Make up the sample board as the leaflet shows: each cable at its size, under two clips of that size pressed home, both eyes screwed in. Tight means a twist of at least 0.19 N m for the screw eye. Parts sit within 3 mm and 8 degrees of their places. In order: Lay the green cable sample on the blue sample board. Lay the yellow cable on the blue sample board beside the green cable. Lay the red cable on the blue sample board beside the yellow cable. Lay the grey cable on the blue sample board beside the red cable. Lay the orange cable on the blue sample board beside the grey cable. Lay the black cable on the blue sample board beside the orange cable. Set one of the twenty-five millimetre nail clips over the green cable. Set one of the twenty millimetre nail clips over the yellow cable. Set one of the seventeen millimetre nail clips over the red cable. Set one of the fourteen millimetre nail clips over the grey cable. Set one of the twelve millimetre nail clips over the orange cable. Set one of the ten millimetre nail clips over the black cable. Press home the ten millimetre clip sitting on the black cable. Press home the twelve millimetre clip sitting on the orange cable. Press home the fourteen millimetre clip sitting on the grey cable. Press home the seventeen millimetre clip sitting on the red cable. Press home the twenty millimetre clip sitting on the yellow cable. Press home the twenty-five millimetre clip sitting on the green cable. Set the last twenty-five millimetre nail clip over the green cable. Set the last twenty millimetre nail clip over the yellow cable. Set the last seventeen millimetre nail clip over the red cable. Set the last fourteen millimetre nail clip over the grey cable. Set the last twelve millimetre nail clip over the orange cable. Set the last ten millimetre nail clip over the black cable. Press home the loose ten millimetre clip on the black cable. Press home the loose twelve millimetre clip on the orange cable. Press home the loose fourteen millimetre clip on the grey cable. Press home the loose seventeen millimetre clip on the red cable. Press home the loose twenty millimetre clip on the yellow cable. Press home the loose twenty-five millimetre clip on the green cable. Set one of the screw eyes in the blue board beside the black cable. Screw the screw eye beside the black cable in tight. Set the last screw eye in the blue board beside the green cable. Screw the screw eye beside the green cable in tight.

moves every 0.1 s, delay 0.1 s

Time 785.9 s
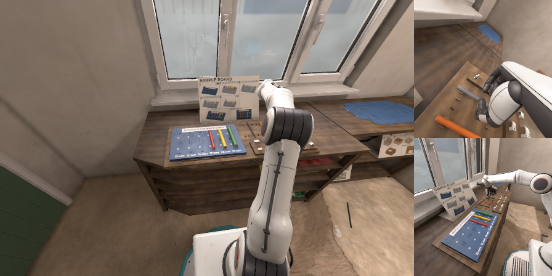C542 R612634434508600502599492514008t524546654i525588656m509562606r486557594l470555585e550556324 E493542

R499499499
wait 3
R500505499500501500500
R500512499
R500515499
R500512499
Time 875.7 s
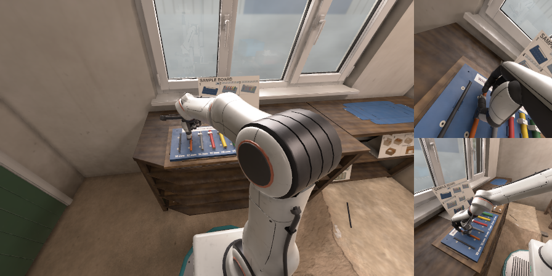C542 R473631406500600500488500599006t525547654i525587657m509562598r486557587l468558577e527537285 E493542

R538487495m500499505r500501504
R548495494m500500503r500500503l500500502
R551500494m500501503r500500503l500500502
R551500494499499500500
R551499494l501500502
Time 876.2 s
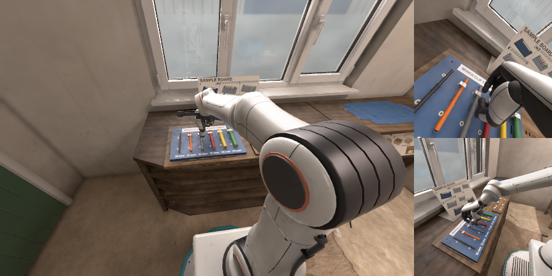C542 R496627404500600500488500599006t525547654i525587657m509561604r486557593l469557582e534535275 E493542

R551499494
R551499494l501499501
R550500495l500499501
R551499494500500499500
R551500494
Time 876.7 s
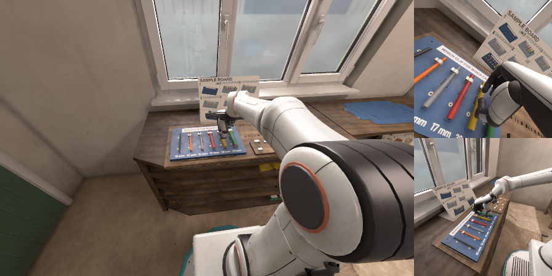C542 R524627402499600500487500599006t525547654i525587657m509561605r486557594l470556584e536535270 E493542

R551500494
R550500494
R551499494499499499500
R550499495
R550500495
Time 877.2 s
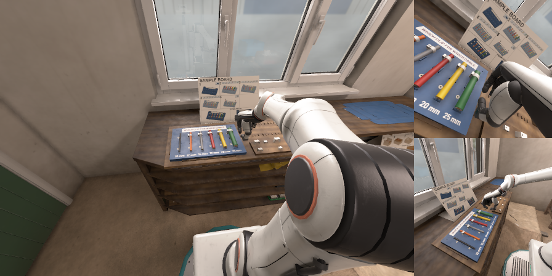C542 R552627399499600500486500599006t525547654i525587657m509561605r486557594l469556584e537535271 E493542

R550500494
R549500494500500500500
R547502494
R532508496
R515513498
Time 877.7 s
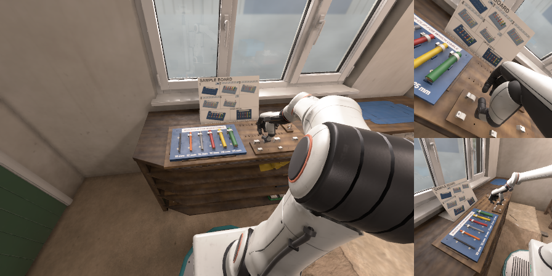C542 R579627397499600500486499599006t524547654i525587657m509561605r486557594l469556584e541535278 E493542

R505510499
hold
hold
hold
hold
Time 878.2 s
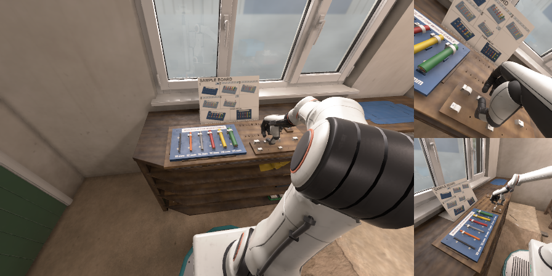C542 R581631396500600500486500599006t525547654i525587657m509561605r486557594l469556584e542536279 E493542

hold
R499499500
hold
R499500500
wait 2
R500499499
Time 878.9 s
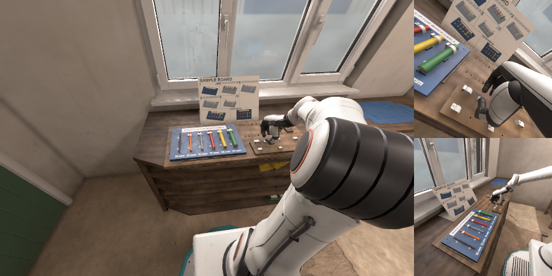C542 R581631397500600500486500599006t525547654i525587657m509561605r486557594l469556584e542536279 E493542

R500502499
R500509499
R500514499
R500514499
R500510499
R500504499
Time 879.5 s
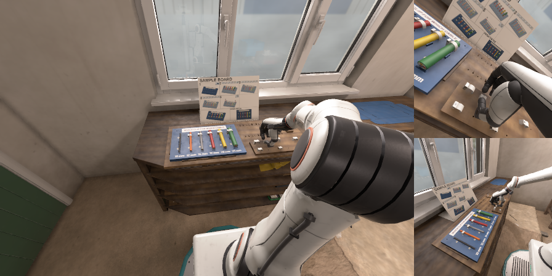C542 R581637396500600500486500599006t525547654i525587657m509561605r486557594l469556584e543536281 E493542

hold
hold
hold
Rt500505500i501495500
hold
Ri501495500
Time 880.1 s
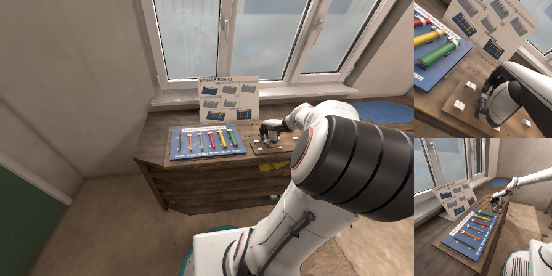C542 R581637396500600500486500599003t525549654i526585657m509561605r486557594l469556584e543536280 E493542

Rt500503500i500495500
Rt500498500i500499499
Rt500501499i500497498m500500499r500500498l501500499
Rt501504497i501495496m500500495r500500496l501501496
Rt501506497r500500496
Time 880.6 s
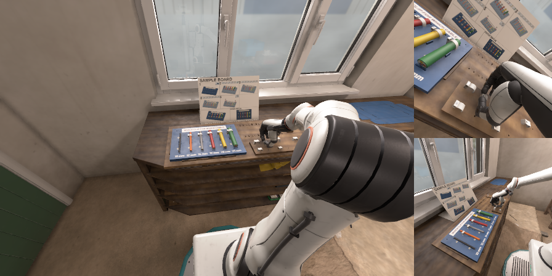C542 R581637396500600500486500599000t524551654i526581656m509562604r486557593l470556584e543536280 E493542

Rt501507497i501494498m500500495r500500496l501501496
Rt500506498m500500496r500500496l501501497
Rm500500496r500500496l501501497
Rm500500496r500501496l500501497
Rm500500496r500501496l500500497
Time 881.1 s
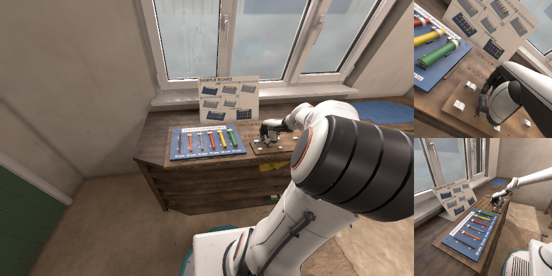C542 R581637396500600500486500599000t525552654i526580656m509562596r486557586l470558578e543536280 E493542

R500495499m500500496r499501496l500500497
R500487499m500500496r499501496l500501497
R497477500
R493467501t501506498i501493497m500501497r500502498l500501498
R480470501
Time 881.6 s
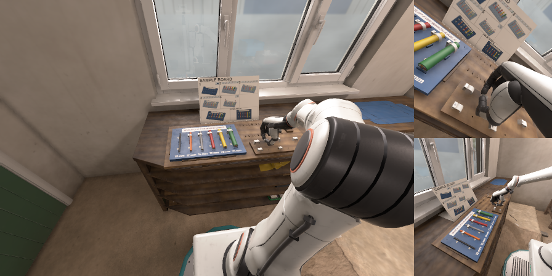C542 R580630396500600500486500599000t525552654i526580657m510562591r486558581l469559573e541535277 E493542

R462483503m500502498r500502499
R448495504
R445498504
R446499503
R446500504
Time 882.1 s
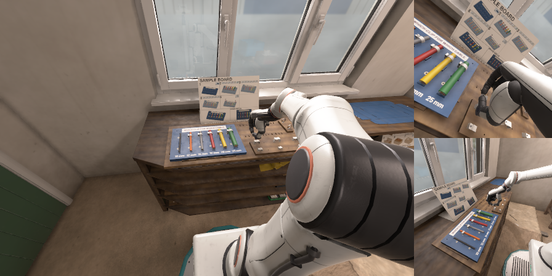C542 R556623398500600500486500599000t525552654i526580657m509564589r486560580l469559572e536535269 E493542

R445500504
R446499504
R446499504
R446499504
R446500504501500500500
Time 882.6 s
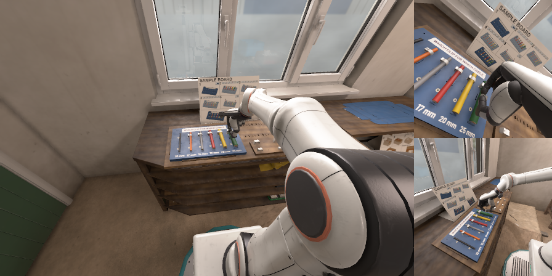C542 R526624400500600500486501599000t525552654i526580657m509564588r486560580l469559572e536535268 E493542

R446500504
R445499504
R446499504
R446500504
R446499504
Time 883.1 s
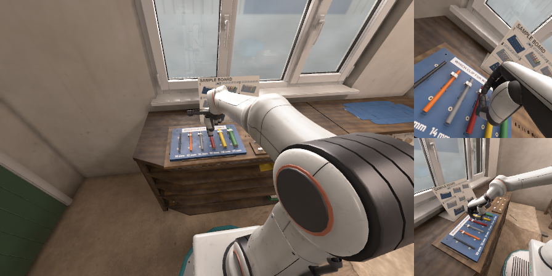C542 R496624402501600500487500599000t525552654i526580657m509564588r486560580l469559572e533535275 E493542

R446499504
R447500504
R448502504
R450505504
R462510502
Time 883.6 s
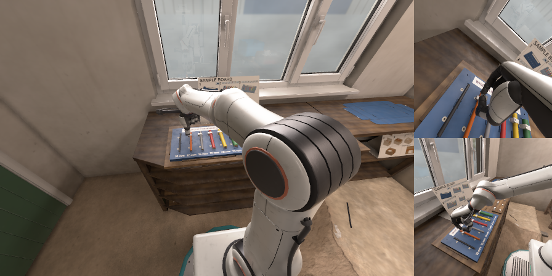C542 R466624404501600500487500599000t525552654i526580657m509564588r486560580l469559572e525537286 E493542

R482517501
R495516500
R501508499
hold
hold
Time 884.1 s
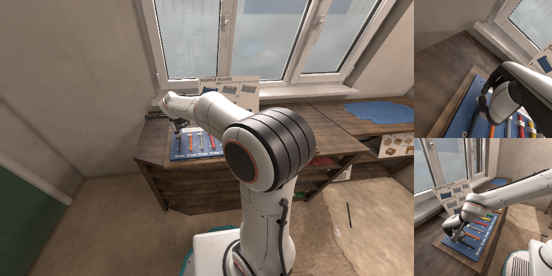C542 R458631404501600500486500599000t525552654i526580657m509564588r486560580l469559572e522538289 E493542

hold
hold
hold
R502499500
R503499500
R502499499
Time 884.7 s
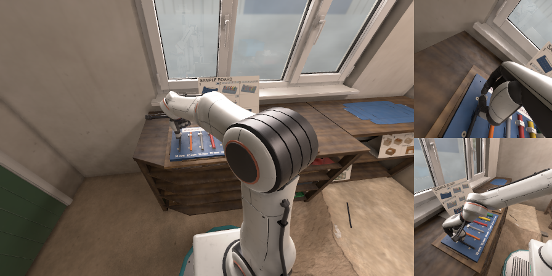C542 R458631405500600500486500599000t525552654i526580657m509564588r486560580l469559572e522538289 E493542

hold
hold
R499503499
R498506498
R499506498
R500503500
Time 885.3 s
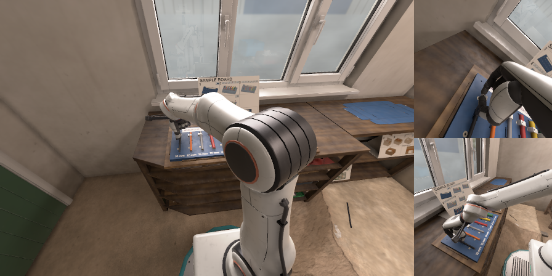C542 R457633404500600500486500599000t525552654i526580657m509564588r486560580l469559572e522539289 E493542

R501502500
R501502500t499506498r499501499
R501502499
R501502499
R501501499
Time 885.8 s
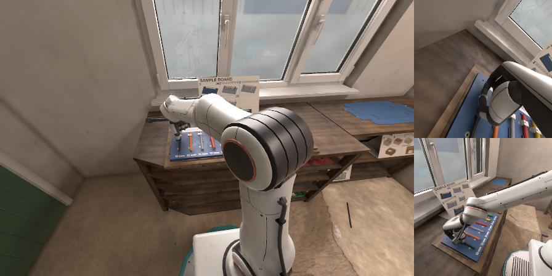C542 R457635404500600500486500599000t524552654i526580657m509564588r485561579l469559572e521539290 E493542

hold
hold
Rt501504498i501495497
Rt500501499i500498499
Rt500499500i500501500
Rt500499500
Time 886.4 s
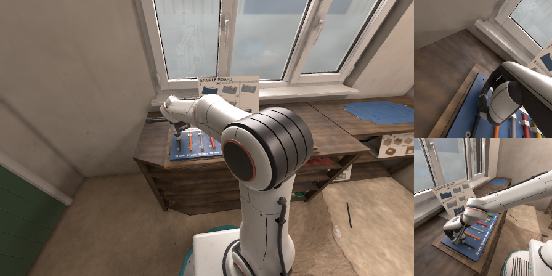C542 R457635404500600500486500599000t524551654i526580657m509564588r485561579l469559572e521539290 E493542

Rt500498500i500502500
Rt500498500i500503500
Rt500495500i499506500m500499503r500499502l500499502
Rt500496500m500499508
Rt500498500m499500510r500497508l501497507
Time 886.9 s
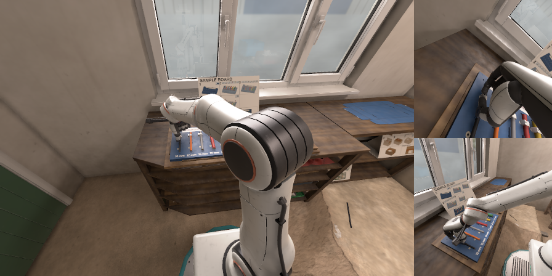C542 R457635404500600500486500599006t524548654i525586657m509563590r485560581l469559573e521539290 E493542

Rt501500500m499500509r500498506l501499504
Ri500500499m500500503l501498508
R501493499m500500503r500500503l501499506
R501487499m500500503r500500503
R501484500r500500503
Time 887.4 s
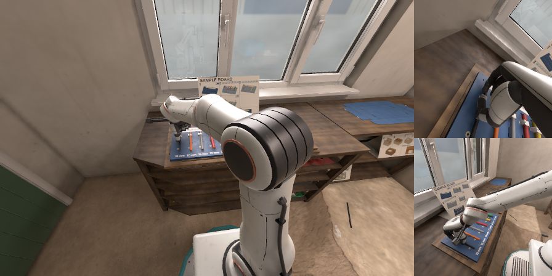C542 R457633404500600500486500599007t525547654i525588656m509563600r486558588l469556583e522538289 E493542

R501487500m500500503r500500503l501500501
R501492499i500499500m500500503r500500503
Rr500500503
Rm500500502r500499502
hold
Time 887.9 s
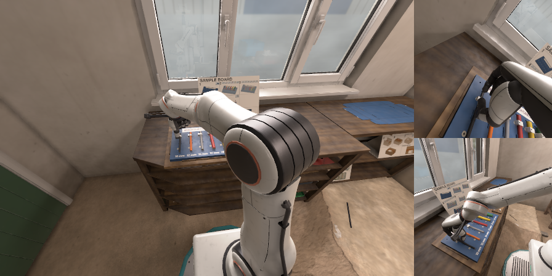C542 R457629404500600500486500599007t525547654i525587657m509562605r486557593l470555584e522538289 E493542

Rt500502500i500497500
Rt500504500i501495500
Rt500504500
Rt500504500i501495500
Ri500495500
Rt500503500i500495500
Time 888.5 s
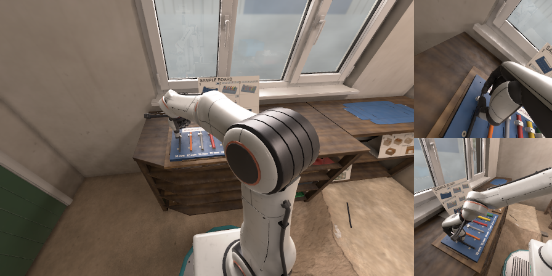C542 R457629404500600500486500599000t525551654i526582657m509562605r486557594l470555584e522538289 E493542

Rt499503500i500495500
Rt500503500i501495500
Rt500504500i501495500
Rt500504500
R501500500t500504500
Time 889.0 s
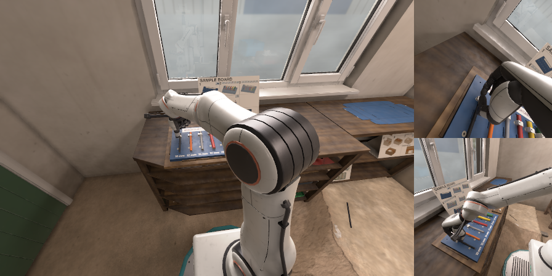C542 R457629404500600500486500599000t524555655i527575657m509562605r486557594l470555584e522538289 E493542

R502506499t500500499i500498499
R502512499t500502499i500497498m500500498r500501498l500500498
R501514499m500500495r500500496l500500497
R501512499r500500496l501500496
R501511499m500500495r500500496l501501497
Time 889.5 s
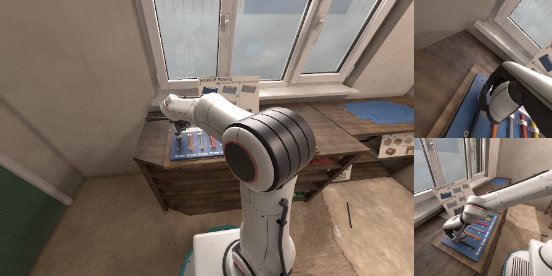C542 R458634404500600500486500599000t524556654i527573656m509562602r486557591l470556582e521539290 E493542

R501515498t501503499i501497500r500501497l500501497
Rt501505498i501495498m500500496r500501497l500501497
Rt501507498i501494498m500500496r500501496l500501497
Rm500500496r500501496l501501497
R501513497m500500496r500501496l501501497
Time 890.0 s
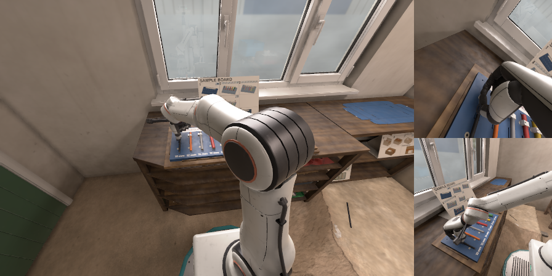C542 R457635405499600501486499599000t525557653i527573654m509562596r486558586l469557577e521539290 E493542

R501511497m500500496r500501496l500501497
R501502497m500501496l500501497
R503492498r499501497
R515485500m500501498r499502498l500501499
R527483503l500501499
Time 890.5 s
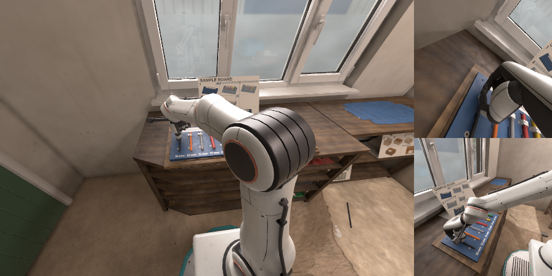C542 R459633404500600500486500599000t524557654i527573656m510563590r486559581l469559573e523538288 E493542

R534493504r500502499
R533505504
R520512502
R507513500
R501513499t501504498i501496498m500501498r499501498l500500499
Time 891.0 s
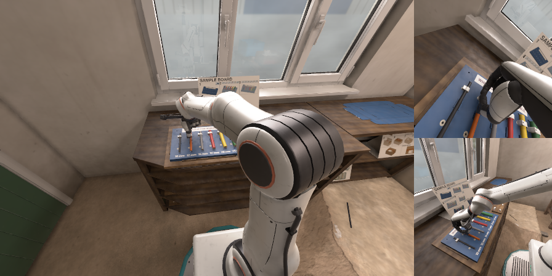C542 R472633406500600500486500599000t524557654i527573656m510564589r486561579l469560572e526537287 E493542

R501514498t500502499i500498500m499500500r499500500l501500501
R501514498t501505499i501496499m500499502r500499502l501499502
R501513498t501506498i501495499m500499502r500500502l501499502
Rr500501500l501500500
Rm500501499
